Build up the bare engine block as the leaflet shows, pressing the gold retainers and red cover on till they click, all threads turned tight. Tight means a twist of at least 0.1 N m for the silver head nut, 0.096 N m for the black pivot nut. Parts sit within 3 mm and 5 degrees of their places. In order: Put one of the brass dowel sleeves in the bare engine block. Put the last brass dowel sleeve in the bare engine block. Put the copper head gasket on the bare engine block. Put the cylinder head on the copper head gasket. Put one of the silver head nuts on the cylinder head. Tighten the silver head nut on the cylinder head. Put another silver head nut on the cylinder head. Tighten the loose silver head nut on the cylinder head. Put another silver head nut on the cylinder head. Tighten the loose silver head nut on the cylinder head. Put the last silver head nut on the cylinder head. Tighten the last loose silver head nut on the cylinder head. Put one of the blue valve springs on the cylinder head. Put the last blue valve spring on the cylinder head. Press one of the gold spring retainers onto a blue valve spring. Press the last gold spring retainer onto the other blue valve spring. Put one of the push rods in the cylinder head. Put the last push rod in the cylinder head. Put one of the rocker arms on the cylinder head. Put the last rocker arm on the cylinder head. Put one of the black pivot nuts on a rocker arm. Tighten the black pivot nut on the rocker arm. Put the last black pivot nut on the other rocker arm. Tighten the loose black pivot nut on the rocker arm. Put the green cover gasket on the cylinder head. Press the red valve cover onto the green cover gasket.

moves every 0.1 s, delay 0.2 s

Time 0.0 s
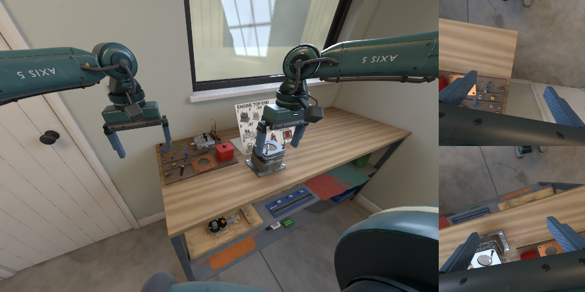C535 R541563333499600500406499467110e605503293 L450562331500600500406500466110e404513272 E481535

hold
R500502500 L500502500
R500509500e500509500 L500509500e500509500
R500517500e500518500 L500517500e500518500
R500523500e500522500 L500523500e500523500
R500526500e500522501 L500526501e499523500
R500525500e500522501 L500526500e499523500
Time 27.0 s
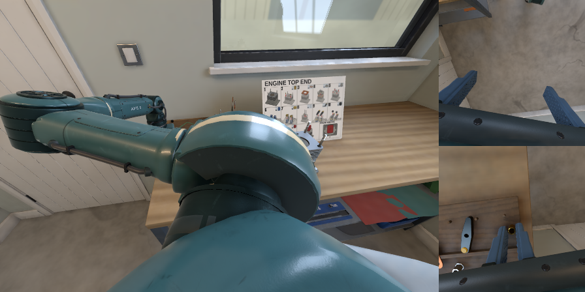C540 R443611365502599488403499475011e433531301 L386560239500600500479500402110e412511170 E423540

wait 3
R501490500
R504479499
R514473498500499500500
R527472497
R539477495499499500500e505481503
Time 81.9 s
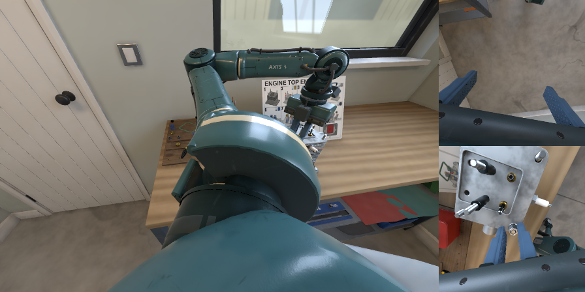C540 R562574344499600501584501446019e489524358 L386560239500600500479500402110e412511170 E423540

R500500500500444500500e500487496
R500500501501445500500
R500499500501445500500
R500500499500445500500
R500500500500445500500
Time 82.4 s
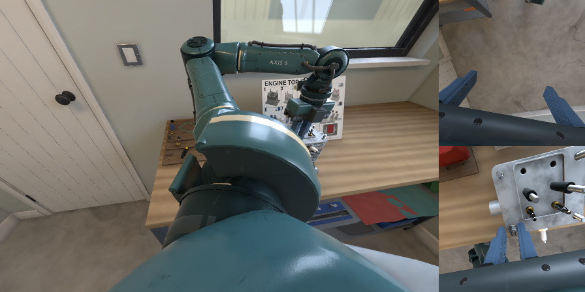C540 R562573344499600501593501537019e489517356 L386560239500600500479500402110e412511170 E423540

R500500501501445499500
R500500500501446499500
R501500499500445500500
R501499500500445500500
R500500500500445499500
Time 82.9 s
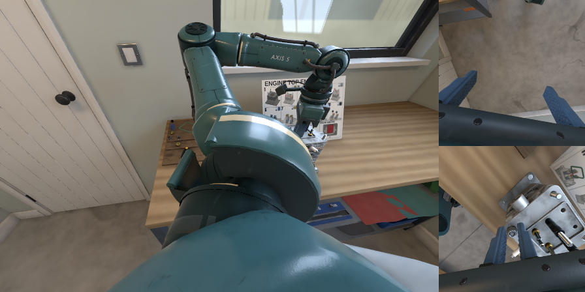C540 R562573344499600502515499599019e489511354 L386560239500600500479500402110e412511170 E423540

R500500500500445499500
R500500500500445500500
R500500500500445500500
R500500500500445499500
R501499500500445499500
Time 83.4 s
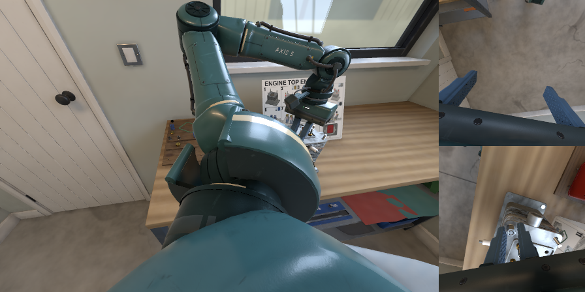C540 R562573344498600501422498562019e489502350 L386560239500600500479500402110e412511170 E423540

R501499500500448499500
R500500500500469500500
R500500499500490500500
R500500500
R500500500500500500490
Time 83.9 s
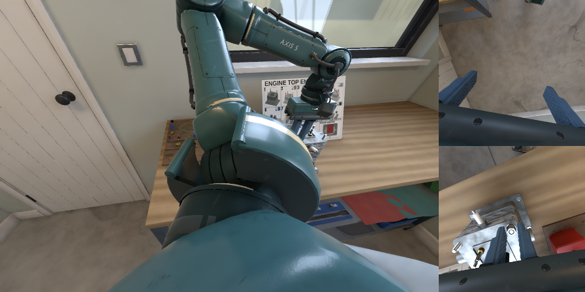C540 R562573344499600501400499497019e491496346 L386560239500600500479500402110e412511170 E423540

hold
hold
hold
R500500500500504500500
R499501500500523500500
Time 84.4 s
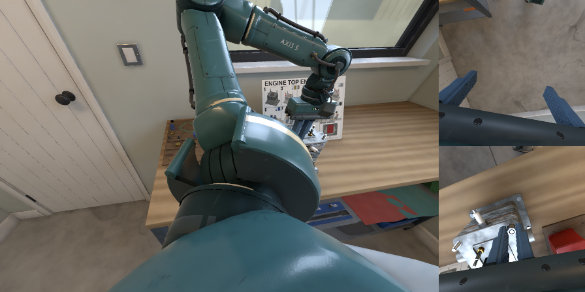C540 R562573344499600501400499497013e491496346 L386560239500600500479500402110e412511170 E423540

R499501500500543500500
R499501500500553501500
R499500501500554501500e499515509
R499501501500554501500
R499501501500554501500
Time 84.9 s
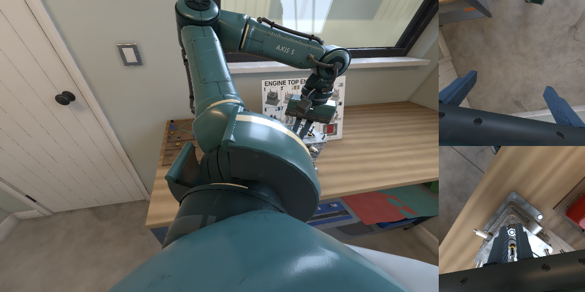C540 R562573344499600501425499566012e489503350 L386560239500600500479500402110e412511170 E423540

R499501501500554501500
R499501501500555501500
R499501501500554501500
R499501501500554501500
R498501501500554500500
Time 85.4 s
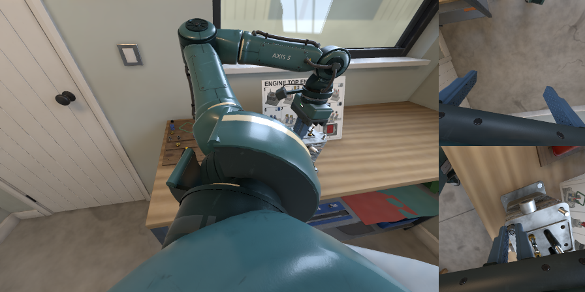C540 R563573344499600501528499596012e489512354 L386560239500600500479500402110e412511170 E423540

R498501501500554500500e499510503
R498501501500554501500
R498501501500555501500
R498501501500554501500
R498501501500554501500
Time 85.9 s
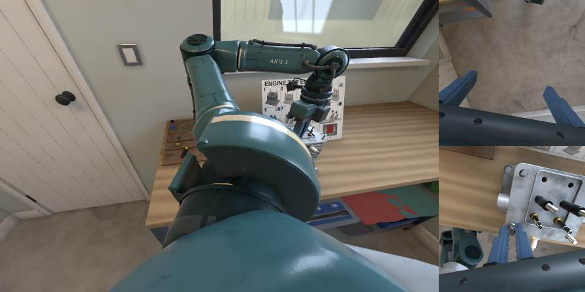C540 R563573344500600501594500535012e488519357 L386560239500600500479500402110e411511170 E423540

R498501501500554501500
R498501501500554501500
R498501501500554501500
R498501501500551501510e500504501
R498501501500533501507
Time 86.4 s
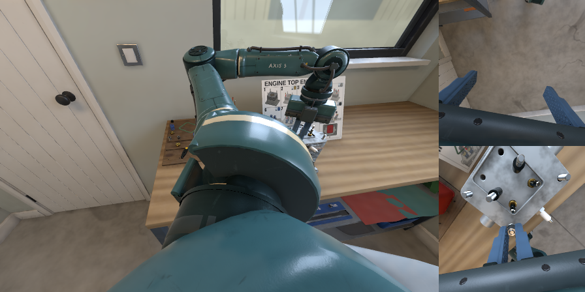C540 R563573344499600501578501438012e489524358 L386560239500600500479500402110e411511170 E423540

R498501501500515501500
hold
R500500500500501500500
hold
hold
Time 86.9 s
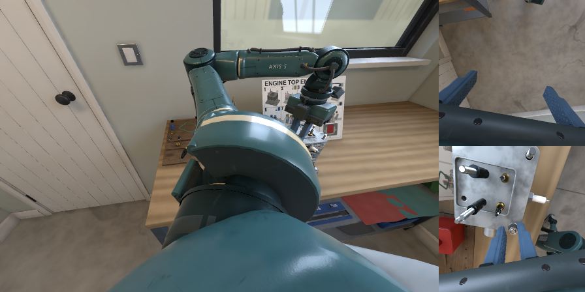C540 R562573344499600501554502416019e489524358 L386560239500600500479500402110e412511170 E423540

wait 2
R500500500500477500500
R500500500501453500500
R500500500501445500500
R500500500500445499500
R500500500500445499500
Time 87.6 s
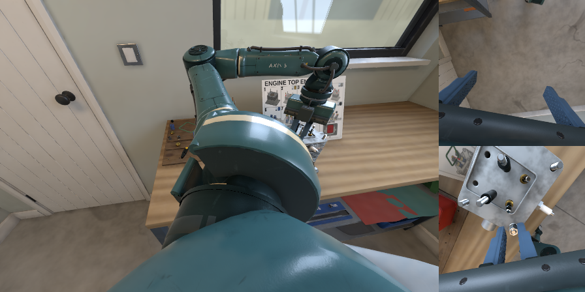C540 R562573344498600502591502458020e489522358 L386560239500600500479500402110e412511170 E423540

R500500500500444500500
R500500500500445500500
R500500500501445500500
R500500500501446500500
R501500500500446499500
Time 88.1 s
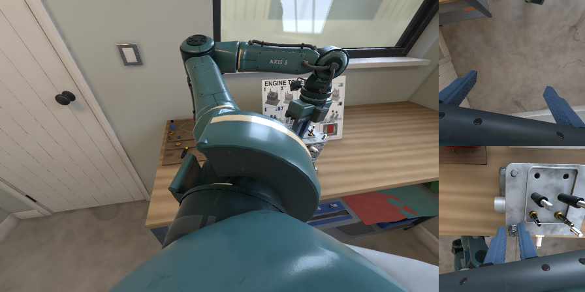C540 R562573344499600502576500565019e488516356 L386560239500600500479500402110e412511170 E423540

R501500500500445499500
R500499500500444500500
R500499500500445500500
R500500500500446500500
R500500499500445499500
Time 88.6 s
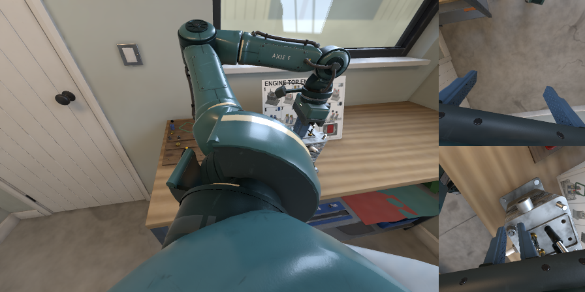C540 R562573344499600501491499600019e489510353 L386560239500600500479500402110e412511170 E423540

R500500500501445499500
R500500500500445500500
R501500500500445500500
R501500500500445499500
R500500500500449499500
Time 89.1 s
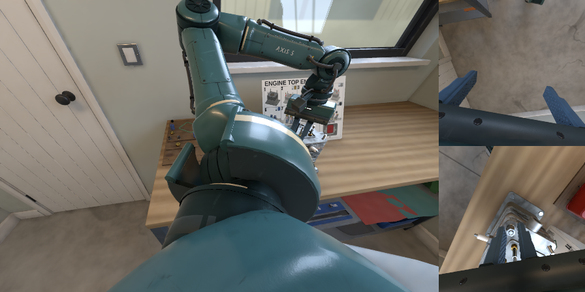C540 R562573344498600501405498532019e490501349 L386560239500600500479500402110e412511170 E423540

R500500500500469500500
R500500500500489500500
R500500500
R500500500500500500490
R500500500
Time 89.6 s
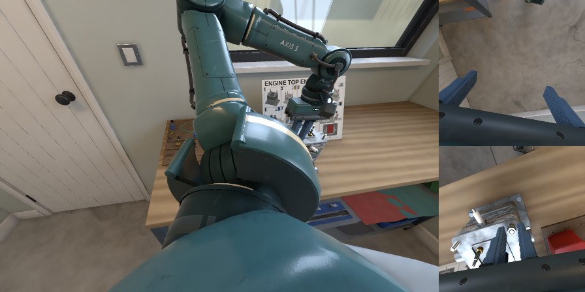C540 R562573344499600501400499494019e491496346 L386560239500600500479500402110e412511170 E423540

hold
hold
R500500500500504500496
R499500500500523500504
R499500500500543500500
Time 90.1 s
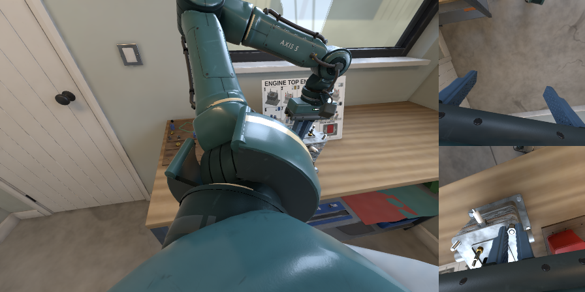C540 R562573344499600501400499497014e491496346 L386560239500600500479500402110e412511170 E423540

R499500500500553501500
R499500500500554501500
R499500500500554501500e498514508
R499500501500554501500
R499500501500555501500
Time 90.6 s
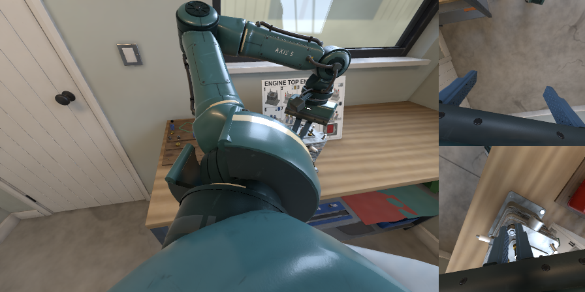C540 R562573344499600501438498578012e489506351 L386560239500600500479500402110e412511170 E423540

R499500501500554501500
R498500501500554501500
R498501501500554501500
R498501501500555501500
R498501501500554501500
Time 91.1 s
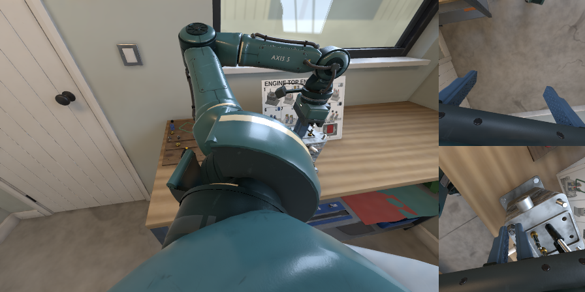C540 R562574344499600501536499593012e488514355 L386560239500600500479500402110e411511170 E423540

R498501501500553501500
R498501501500554501500e500507502
R498501501500555501500
R498501501500554501500
R498501501500554501500
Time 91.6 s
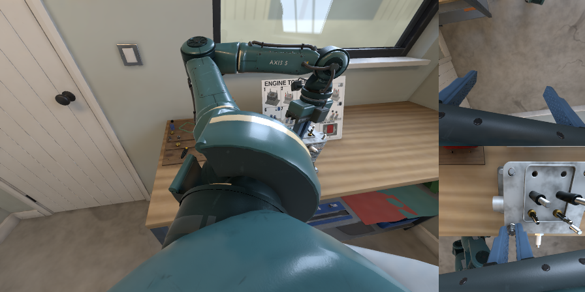C540 R563573344500600501598500518012e488519357 L386560239500600500479500402110e411511170 E423540

R498501501500554501500
R498501501500554501500
R498501501500551501510
R498501501500534501507
R498501501500515501500
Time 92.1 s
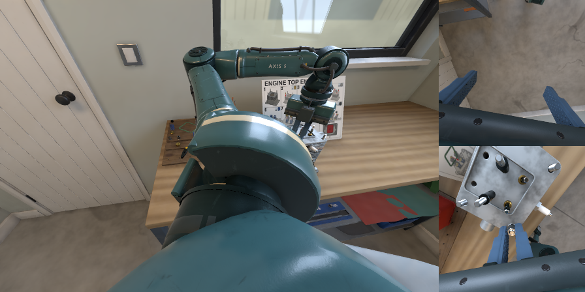C540 R563573344499600501567501426015e489525359 L386560239500600500479500402110e411511170 E423540

hold
R500500500
R500500500500500500500
hold
hold
hold
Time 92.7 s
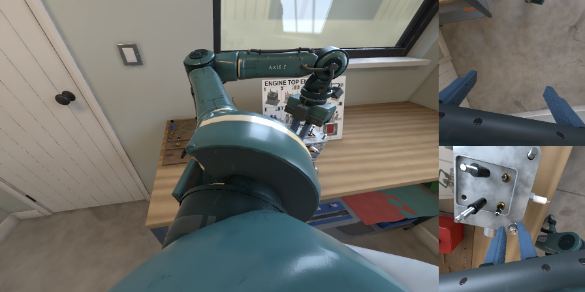C540 R562574344499600501556502417019e489525359 L386560239500600500479500402110e412511170 E423540

R500500500500476500500
R500500500500453500500
R500499500501446499500
R501499500501446499500
R500500500500445500500
R500500500500444500500
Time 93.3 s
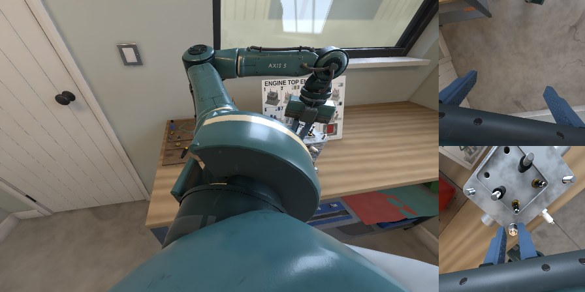C540 R562574344499600501599501489019e489522358 L386560239500600500479500402110e412511170 E423540

R500500500500445500500
R500500500500445500500
R500500500500445500500
R500500500501445500500
R500500500501445499500
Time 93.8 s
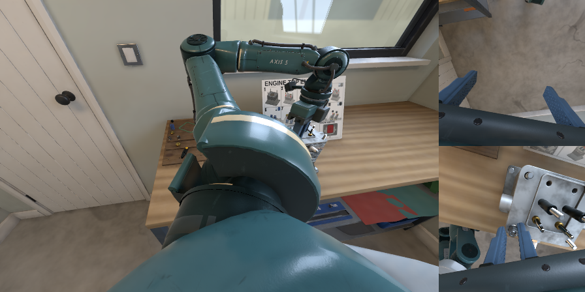C540 R562574344499600501567500575019e488516356 L386560239500600500479500402110e412511170 E423540

R501500500500445499500
R501500500500445500500
R500500500500445500500
R500500500500445499500e501483492
R500499500500445499500
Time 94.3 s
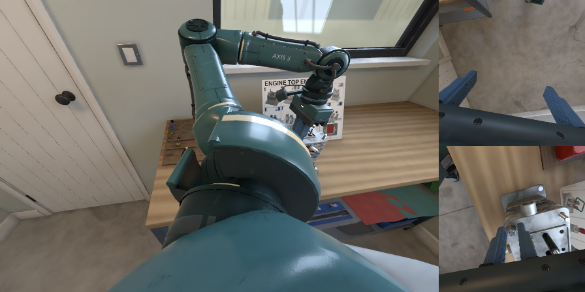C540 R562574344499600501459498591019e489509353 L386560239500600500479500402110e412511170 E423540

R500500499500445500500
R500500500500445500500
R501500500500444499500
R501500500501449499500
R500500499500469500500
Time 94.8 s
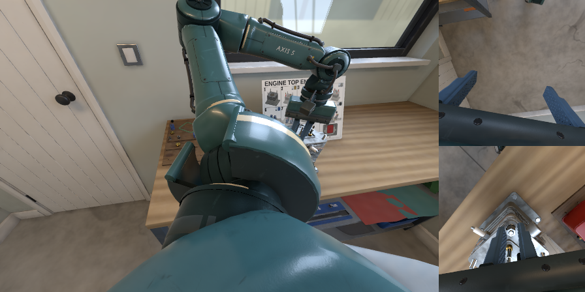C540 R562574344499600501402499520019e490500348 L386560239500600500479500402110e412511170 E423540

R500500500500489500500
hold
R500500500500500500490
hold
hold
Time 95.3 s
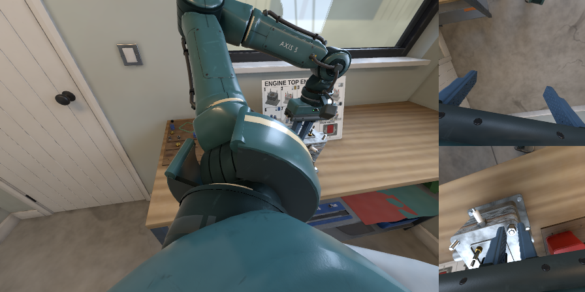C540 R562574344499600502400499492018e491497346 L386560239500600500479500402110e412511170 E423540

hold
R499500500500504500500
R499500500500523500496
R499500500499544501504
R499500500499553501500
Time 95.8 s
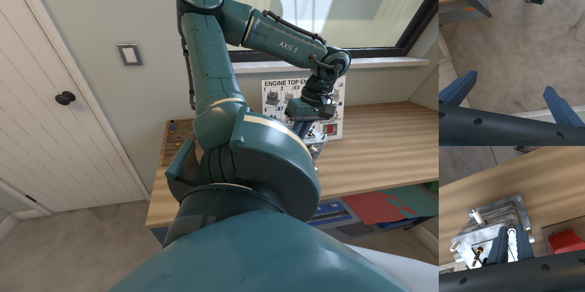C540 R562574344499600502400499507014e490498347 L386560239500600500479500402110e411511170 E423540

R499500500500553500500
R499500500500554500500e497514507
R499500501500554501500
R499500501500554501500
R499500501500555501500
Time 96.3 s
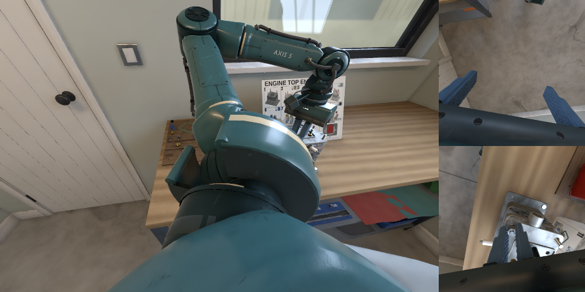C540 R562574344499600501453499588013e489508352 L386560239500600500479500402110e412511170 E423540

R499500501500554500500
R499500501500554500500
R499500501500554501500
R499500501500554501500
R499500501500554500500e499507502
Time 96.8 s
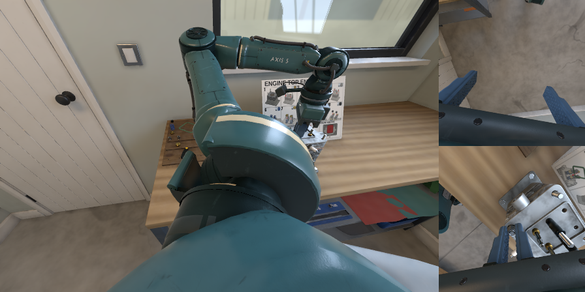C540 R563574344499600501561500580012e489516356 L386560239500600500479500402110e411511170 E423540

R498500501500555500500
R498500501500554500500
R498501501500553501500
R498501501500554501500
R498501501500554501500
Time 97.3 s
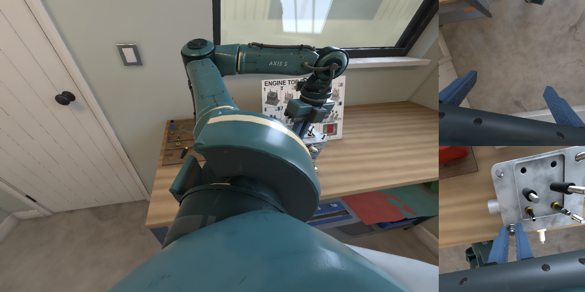C540 R563574344499600501600501499012e489521357 L386560239500600500479500402110e411511170 E423540

R498501501500554501500
R498501501500551501510
R497501501500533501507
R498500500500515500500
hold
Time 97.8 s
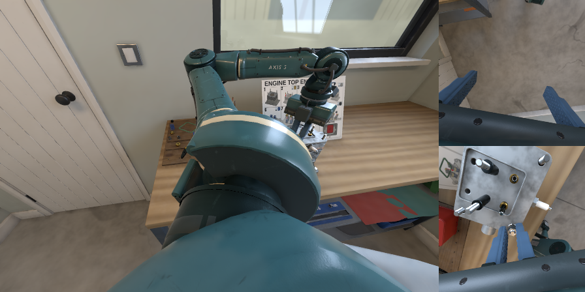C540 R562574344499600501560501420020e489525359 L386560239500600500479500402110e412511170 E423540

R500500500
hold
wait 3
R500500500500477500500
R500500500500454500500
R500500500500445500500
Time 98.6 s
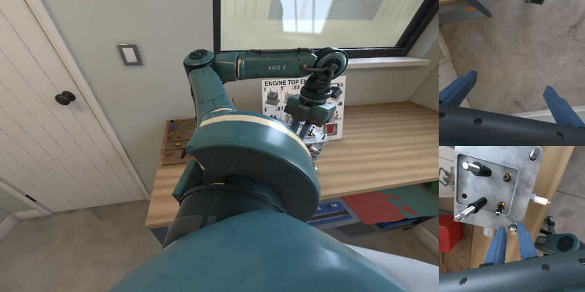C540 R562574344499600501562502422019e489525358 L386560239500600500479500402110e412511170 E423540

R501500500501445500500
R500500501501445500500
R500500500500444500500
R500499500500445499500
R501499500501445499500
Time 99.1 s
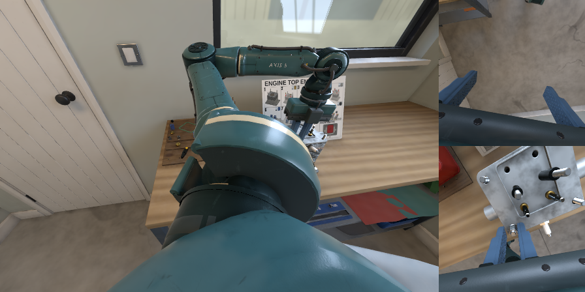C540 R562574344499600501599501513019e489520357 L386560239500600500479500402110e412511170 E423540

R500500499500445500500
R500500500500445500500
R500500500500445500500
R500500500500445500500
R500500500500445500500
